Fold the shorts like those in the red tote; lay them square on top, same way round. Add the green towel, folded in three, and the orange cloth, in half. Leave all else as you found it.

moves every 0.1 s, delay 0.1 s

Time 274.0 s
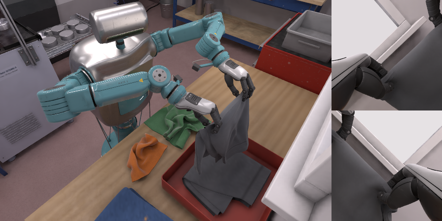C548 R535629346540588475574452453001t522542622i517561625m504556623e426603350 L567629380532588464440548564003t516457622i520439625m504439625e556611484

R521503482498500497500 L521503482497500497500e500507488
R521503482498500497500 L521504483497500497500e499505489
R521505482498500496500 L521504483497500497500e499507487
R520506482498500496500 L521505482497500497500e499508488
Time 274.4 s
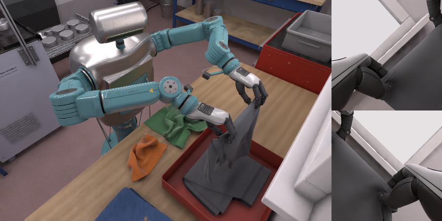C548 R544630338544586472573448455001t522542622i517561625m504556623e433607350 L576631373535585461442552562003t516457622i520439625m504439625e556613479

R521505482498500496500 L521505482497500497500e499509486
R521505482498500496500 L521505482497500497500
R521507481498500496500 L522508482497500497500
R521508481498500496500 L522508482497500497500
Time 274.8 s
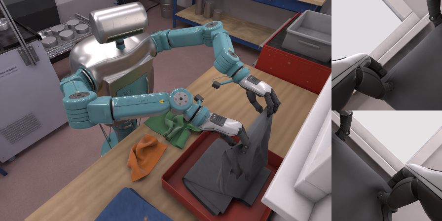C548 R553633330548583470570444456001t522542622i517561625m504556623e440612351 L585633365538582458444557560003t516457622i520439625m504439625e555617473

R521509482498500497500 L521508482496500497500
R519509483498500497500 L519509484496500497500
R517509485498500496500e518511507 L517509485497500497500
R514509487 L515509487498500498500
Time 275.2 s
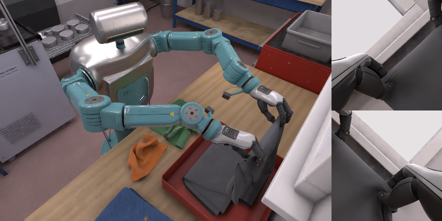C548 R562637322551580468568440458001t522542622i517561625m504556623e448618353 L593637357541579454446561557003t516457622i520439625m504439625e553623466

R512508489498500497500 L512509490498500498500
R510509491 L510509493498500498500
R508510494499501498500 L508509494498500498500
R506509494499501498500 L507509494
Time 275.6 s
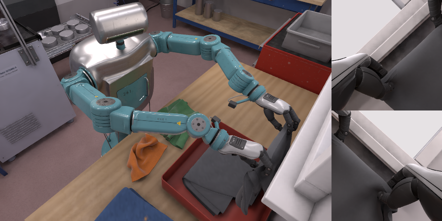C548 R567641317554577467566437459001t522542622i517561625m504556623e453622356 L599641352543577452447564556003t516457622i520439625m504439625e551627460

R506509495499500498500 L506510495499500499500
R505510495 L505510496499499499500e497505494
R504511496499500499500 L504510496e496504495
R503510497 L503510497499500499500
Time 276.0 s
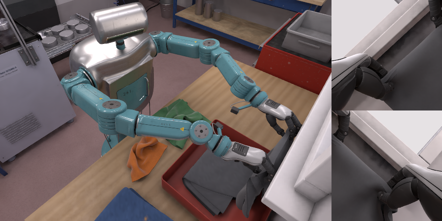C548 R570645315556576466564435459001t522542622i517561625m504556623e456626357 L602645350544576451448566555003t516457622i520439625m504439625e550630457

R502510498 L502510498
R501506499500500499500 L501506500499500499500
hold
hold
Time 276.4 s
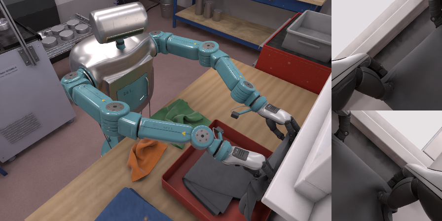C548 R571649314556575465564434460001t522542622i517561625m504556623e458629358 L602649349545575451449567554003t516457622i520439625m504439625e549632456

hold
hold
hold
hold
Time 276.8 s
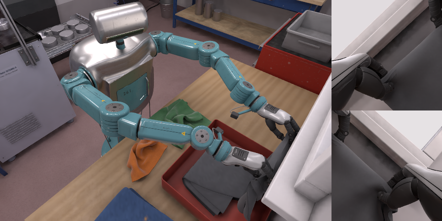C548 R571649314556575465563434460001t522542622i517561625m504556623e457629358 L602649349545574450449567554003t516457622i520439625m504439625e550632456

R500498499 L500499501
hold
hold
hold
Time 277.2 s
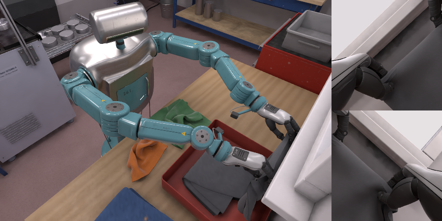C548 R571649314556575465563434460001t522542622i517561625m504556623e458629358 L602649349545574450449567554003t516457622i520439625m504439625e550632457

hold
hold
hold
hold
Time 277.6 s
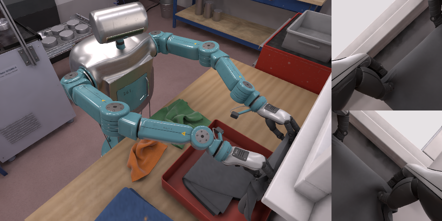C548 R571649314556575465563434460001t522542622i517561625m504556623e458629358 L602649349545574450449567554003t516457622i520439625m504439625e550632457

hold
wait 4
R494505504 L495504505
R489509509 L490509509
R486511511 L487511512
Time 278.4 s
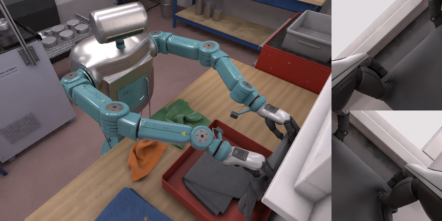C548 R570649314556575465564434460001t522542622i517561625m504556623e456629357 L602649350545574451449567554003t516457622i520439625m504439625e550632458

R487510511 L487510512
R487511511 L487511511
R487512511e487502490 L487512511
R487512511 L487512511
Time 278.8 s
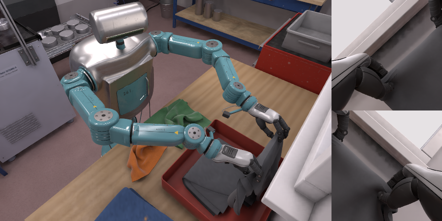C548 R565654319556575465563434460001t522542622i517561625m504556623e449632351 L596654354545574450449567554003t516457622i520439625m504439625e555635465

R487511511 L488511511e506502512
R487512511 L488512511e505501511
R488512510 L488513510
R488512510 L488513510
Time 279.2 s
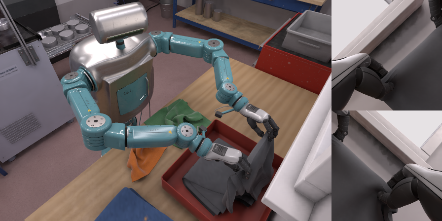C548 R559659324556575465563434460001t522542622i517561625m504556623e444633347 L591659359545574450449567554003t516457622i520439625m504439625e558636470

R488514510 L488513511501500501500
R488514510500500501500 L488513510
R488514510501500501500 L489513510501500501500
R488513510501500502500 L489514510501500502500
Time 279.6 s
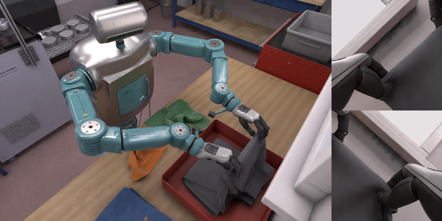C548 R555665328556575465564434460001t522542622i517561625m504556623e440636345 L586665363545575451449566554003t516457622i520439625m504439625e559639473

R488513510501500502500 L489514510502500502500
R489514510502500503500e494501497 L489514510502500502500
R489514509e494501497 L489514510502500502500
R489513509502500503500 L489514510502500502500
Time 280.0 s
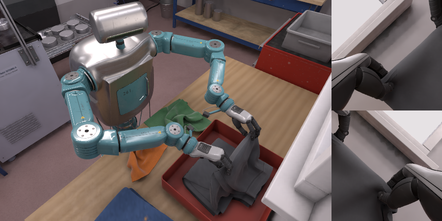C548 R550671333554577467565437459001t522542622i517561625m504556623e436638343 L581670368543577452447564556003t516457622i520439625m504439625e561641477

R489514509502500503500 L489514509503500502500e501500504
R490514509502500503500 L490513509503500502500
R490514508501500503500 L490513508502500503500
R490513508502500504500 L491514508503500503500
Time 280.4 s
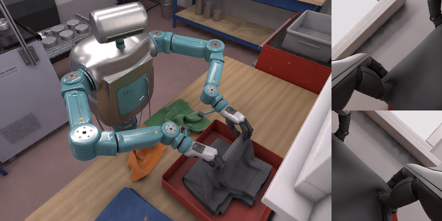C548 R545676337551580469568440457001t522542622i517561625m504556623e434639342 L577676372540580455446560558003t516457622i520439625m504439625e561642479

R490514508502500504500 L491514508503500503500
R491514508503500504500 L491514508504500503500
R491515508503501505500 L490515508504500504500
R491514508503500505500 L491514508504500504500
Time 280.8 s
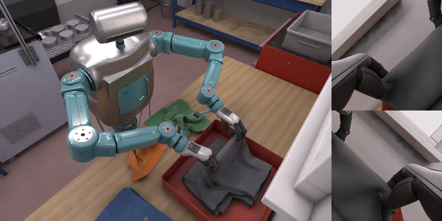C548 R541683340547584472571445455001t522542622i517561625m504556623e433641342 L573683375537583459443555561003t516457622i520439625m504439625e562644480

R492514508503500505500e500498500 L491514508504500505500e501499502
R492513506503500505500 L492514507505499505500
R493512506503500506500 L493512506505499504500
R493512506503500506500 L493512505505500504500
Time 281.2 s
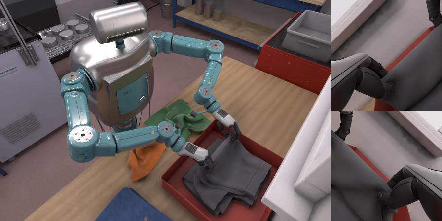C548 R537689344541588475574452453001t522542622i517561625m504556623e433641342 L569689379532588464439548564003t516457622i520439625m504439625e562645481

R494511506503500505500 L493511505504500505500
R494510505504500505500 L494510505504500505500
R495509504503500505500 L495509505504500504500
R496508504503500505500 L496508504504500503500
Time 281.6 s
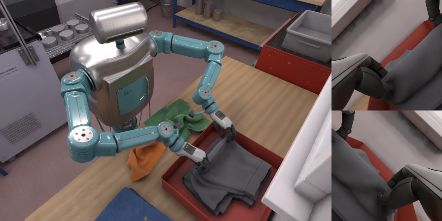C548 R535694346534592480578461451001t522542622i517561625m504556623e433641342 L566694381526592470437540566003t516457622i520439625m504439624e562645481

R496508504503500505500 L496508504504500504500
R496507503503500505500 L496507503504500504500
R496506503503500505500 L497506503504500504500
R497506503503500505500 L497506502504500504500
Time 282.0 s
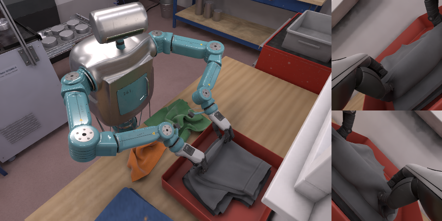C548 R533697348527595484580468450001t522542622i517561625m504556623e433641342 L564697383521595476435532569003t516457622i520440625m504439624e562646480

R498505502502500504500 L498505502504500504500
R499503501
R499501500501500501500
hold
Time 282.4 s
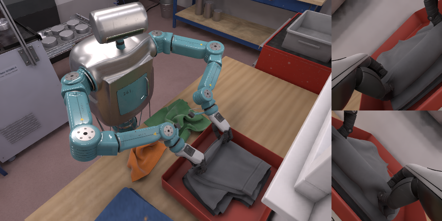C548 R532699349522597487582474449002t522542622i517561625m504556623e434640342 L563699384517597480433526570003t516457622i520440625m504439624e562645480

L500500500m500509497
hold
hold
Li500520492
R499500500501501502500t497519491i503481493m501495498e502494501 L499501500501500501500t502480491i500518493m501508497
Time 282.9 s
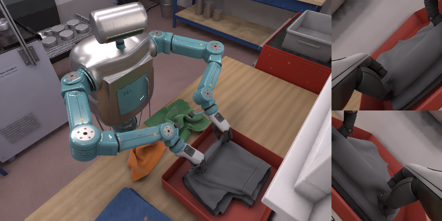C548 R532699349522597487582475449002t522542622i517561625m504556623e434640342 L563699384517597480433526570003t516458622i520440625m503440625e562645480

R499501501502501504500t496518492i502482493 L498501501503500503500t502481492i499517494m501507497
R499501502502500504500t495512495i502486495m500497499 L498501501503500503500t500487495i499513496m501506498e500493498
R498502502502500504500t493500500i500495498m500502500 L499501501503500503500t499500499i500504498m500501499
R498501502503500504500t492491502i502501500m499505501 L498501502504500503500t499509501i501498499m500498500
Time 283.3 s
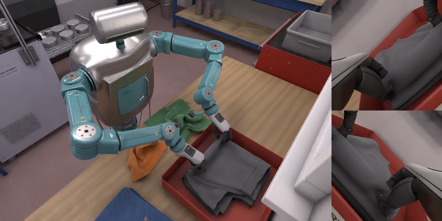C548 R531700350517598489583480448003t523541622i520561625m504557624e435638343 L562700385513598484433521571004t516459623i521440626m504440625e562644479

R499500502503500504500t492491502 L498500502504500504500t499509501i500498500m500499500
R498500502502500504500t494489501i501505500m500507501 L498500502503500504500t499512501i500494500m500494500
R498500502502500504500t496494500i500503500m500503501 L498500502503500503500t499509501
R498500502502500504500t498491499i500507500m500506500 L498500502503500503500t499510500i500494500m500492500
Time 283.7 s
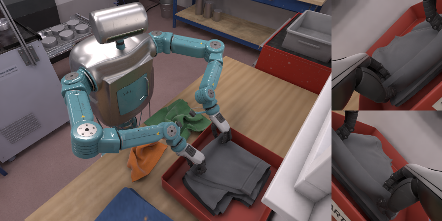C548 R530700351512599493584486447020t515529625i521564625m504564625e436637343 L562700386508599489432514572019t515471624i521436625m504436625e561643478

R498500502502500504500t500499500i500502500m500501500 L497501502503500503500t500503500i500497500m500497500
R497501502502500504500t502496500i500506500m500506500 L497501502503500503500t500503500i500495500m500495500
R498500502503500503500t502499500i500502500m500503500 L497500502503500503500m500498500
R498500502502500503500t501495500i500506500m500507500 L498500501503500503500t501504500i500494500m500495500
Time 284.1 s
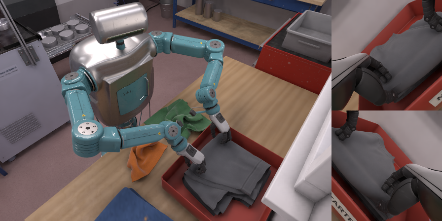C548 R529700352506600496584493447029t514524624i521569625m504569625e437636344 L560700387504600493431508572031t515477624i521431625m504430625e561642478

R499499502502500503500t500499500i500501500m500502500 L499499501503500502500t501502500i500497500m500498500
R499496501t500496500i500505500m500505500 L499496501502500501500t500504500i500496500m500496500
R499491501501500501500t500498500i500502500m500502500 L499491501
R498487501t500496500i500504500m500504500 L499486501t500503500i500497500m500497500
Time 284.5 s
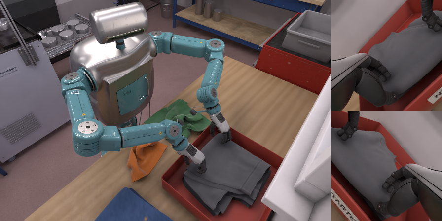C548 R528699352503600499584497446037t515521624i521573625m504574625e438635344 L560699387502600497431504573039t515480624i521426625m504426625e561641477

R499483501t500498500i500502500m500501500e499489501 L499483501t500503500m500498500
R498481501499500499500t500496500i500504500m500504500e495486500 L498481502499500499500t500504500i500497500m500497500
R497479503498500497500t500498500i500502500m500502500 L497479503497500498500t500503500
R494478504497500496500t500495500i500505500m500505500 L495477504496500497500t500504500i500496500m500496500
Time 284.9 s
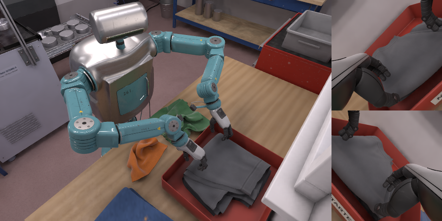C548 R527692353504600498584496446044t515518624i521577625m504577626e436631344 L559692388503600495431505572046t515484624i521423625m504423625e561638478

R494475505497500496500t501498500i500502500m500501500 L494475505497500497500t500502500i500498500
R493472506498500496500t501494500i500505500m500505500 L493473507497500496500t500504500i500495500m500495500e500485506
R492472506498500496500 L492473507497500497500e500484507
R494482504 L495482504498500498500
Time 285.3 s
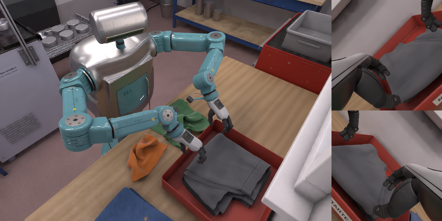C548 R525681355510599494584489447053t515513624i522581625m504581626e432627343 L557681390508599490432513572054t515487624i521419625m504418625e562633481

L498493501
R501500500
L500500500
hold
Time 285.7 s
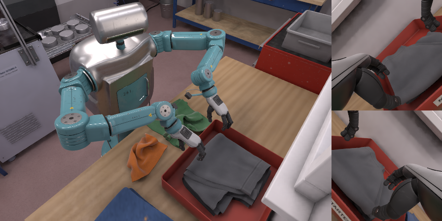C548 R524678356511599493584487447057t515511624i522583625m504583626e430625343 L556678391509599489432514572057t515489624i521417625m504417625e562630483

hold
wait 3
R497502517t500504500i500498500m500499500 L503501514501496502500t500499500i500502500m500502500
R494503533t500509500i499495500m500497500e508495504 L506501528502493503500t500497500i500503500m500503500
R492503539499499500500t500502500i500499500m500499500e511493506 L507501535503491504500t501495500m500501500
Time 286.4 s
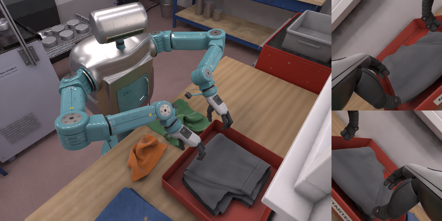C548 R523678358511599494584487447057t515511624i522583625m504583626e431624343 L556678393508599490430513571056t515489624i521417625m504417625e562631484

R492504537t500509499i500494499m500496499 L506502532503491504500t501489499i500506500m500502500
R493507534t499500500i500498500m500497500 L505504528504491504500t500499500i500501500m500501500
R493509532t500503500i500497500m500498500 L504505526504491504500t500493500i500506500m500504500
R494509529501499500500t501511498i500492499m500495499 L503505522503491504500t500502500i500502500m500502500
